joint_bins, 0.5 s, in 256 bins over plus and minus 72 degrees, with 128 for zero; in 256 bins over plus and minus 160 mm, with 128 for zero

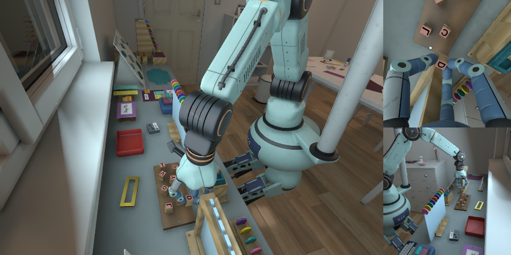R joints -45 29 92 -10 51 -141, 363 375 91, 0 0 -100, -98 -20 0, 13, tips 0 -27 147, 7 5 147, -8 4 147. Torso joints 149. Camera 423 643 515, -11 -80 -59, -99 8 8

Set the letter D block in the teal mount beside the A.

127 111 115 135 165 122 20 128 128 128 128 128 128 128 128 128 128
